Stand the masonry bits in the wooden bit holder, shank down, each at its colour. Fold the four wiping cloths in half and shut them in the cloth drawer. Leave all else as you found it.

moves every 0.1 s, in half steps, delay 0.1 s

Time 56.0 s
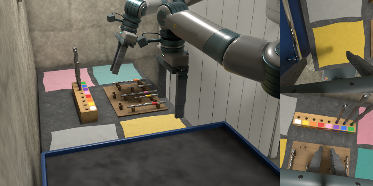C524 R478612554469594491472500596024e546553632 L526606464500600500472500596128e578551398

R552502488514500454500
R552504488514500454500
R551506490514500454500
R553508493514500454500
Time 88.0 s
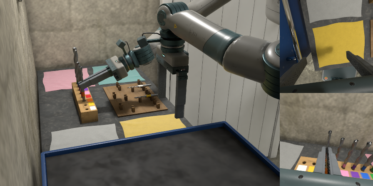C524 R447615526411537474471500596007e553573614 L526606464500600500472500596128e578552398

R502514502
R502514502
R504514501
R504514501
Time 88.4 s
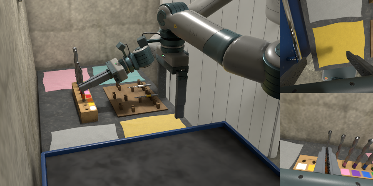C524 R447617526411537474471500596007e553574613 L526606464500600500472500596128e578552398

R502512500
hold
R502498502
hold
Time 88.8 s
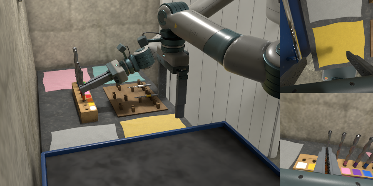C524 R448618526411537473471500596007e554575613 L526606464500600500472500596128e578551398

hold
hold
hold
hold
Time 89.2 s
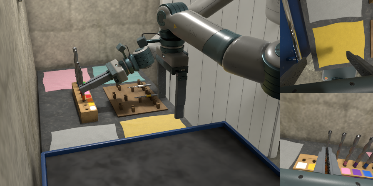C524 R447618526411537473471500596007e554575613 L526606464500600500472500596128e578552398

R502498502500500500510
R502498502500500500509
hold
hold
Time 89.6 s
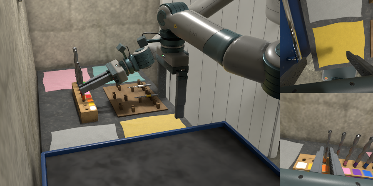C524 R447618526411537473471500596017e554575613 L526606464500600500472500596128e578552398

hold
hold
hold
R513492505
R529488510500500498500
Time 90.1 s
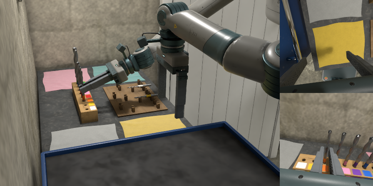C524 R448618526411537473471500596016e554575613 L526606464500600500472500596128e578552398

R554480518502500492500
R571472523503500484503
R582470526507500475500e488460557
R582470526509498465500
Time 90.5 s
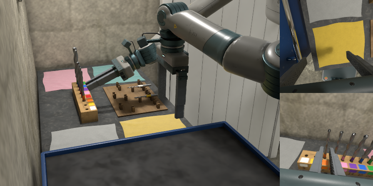C524 R455615528413542474472500596019e555574618 L526606464500600500472500596128e578552398

R577476523513498460500
R567482520514498454503
R562488517514500452500
R556490516514500452500
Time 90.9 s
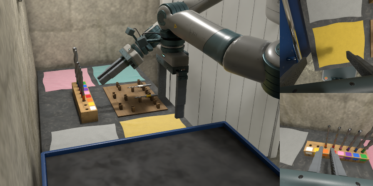C524 R468612532426563478471500596022e550564626 L526606464500600500472500596128e578551398

R554494516514500452500
R552494515514500452500e464444486
R552496515514498452500e466446485
R552498515514498452500e468450479
